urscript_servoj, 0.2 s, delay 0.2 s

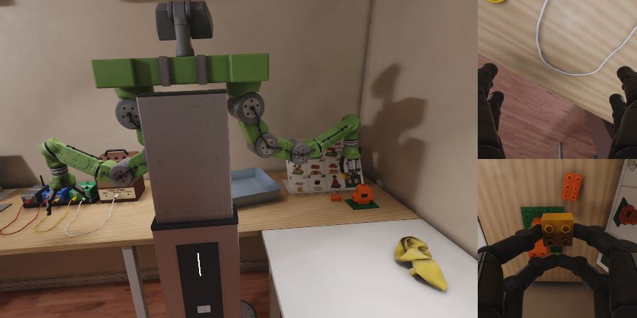R joints 72 24 34 56 124 140 51, 241 -714 150, 0 -7 -100, 100 4 0, 24, tips 19 -19 145, 18 21 146, -18 5 141, -18 -5 140. L joints 79 -23 72 66 64 -153 106, 155 567 135, 0 0 -100, 51 -86 0, 126, tips 18 74 147, 18 -74 147, -18 -74 147, -18 74 147. Torso joints 744. Base. Camera -912 -102 673, 94 -6 -33, -8 -100 -4
servoj([1.2582, 0.4128, 0.5879, 0.9704, 2.1704, 2.4514, 0.8827]) # right
rq_move(206) # right
set_thumb([0.019, -0.019, 0.145]) # right
set_index([0.018, 0.021, 0.146]) # right
set_middle([-0.018, 0.005, 0.141]) # right
set_ring([-0.018, -0.005, 0.140]) # right
servoj([1.3719, -0.3961, 1.2498, 1.1473, 1.1229, -2.6721, 1.8580]) # left
rq_move(0) # left
set_thumb([0.018, 0.074, 0.147]) # left
set_index([0.018, -0.074, 0.147]) # left
set_middle([-0.018, -0.074, 0.147]) # left
set_ring([-0.018, 0.074, 0.147]) # left
set_torso([0.744])
set_base([0.000, 0.000, 0.0000])

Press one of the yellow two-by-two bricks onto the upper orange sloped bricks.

servoj([1.3491, 0.7686, 0.2715, 0.7560, 2.3965, 2.1195, 1.0404]) # right
rq_move(236) # right
set_thumb([0.018, 0.014, 0.127]) # right
set_index([0.018, -0.027, 0.116]) # right
set_middle([-0.018, -0.023, 0.121]) # right
set_ring([-0.018, 0.023, 0.121]) # right
servoj([1.3708, -0.3945, 1.2469, 1.1489, 1.1202, -2.6703, 1.8570]) # left
set_base([0.000, 0.000, 0.0001])
